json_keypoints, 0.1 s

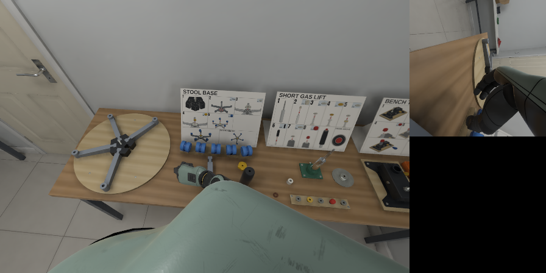R 302 -352 844, 34 -60 -72, 87 49 1, 51, tips 19 21 148, 30 91 150, 8 91 150, -13 48 80. Base. Head -61 54. Camera 66 -63 1625, 29 -51 -81, -87 -49 0
{"arm": {"points": [261.1, -280.1, 930.2, 271.4, -369.4, 843.2, 333.4, -334.9, 844.0], "thumb": [19.3, 21.1, 148.5], "index": [30.3, 91.3, 149.6], "middle": [8.1, 91.1, 149.9], "ring": [-13.5, 48.5, 79.8]}, "base": [0.0, 0.0, 0.000], "head": [-1.059, 0.949]}

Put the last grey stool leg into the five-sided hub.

{"arm": {"points": [215.0, -300.8, 928.4, 223.7, -389.0, 840.1, 285.8, -354.6, 840.3], "thumb": [19.3, 21.2, 148.5], "index": [30.3, 91.4, 149.6], "middle": [8.1, 91.2, 149.9], "ring": [-13.5, 48.4, 79.2]}, "base": [-0.1, 0.0, 0.000]}
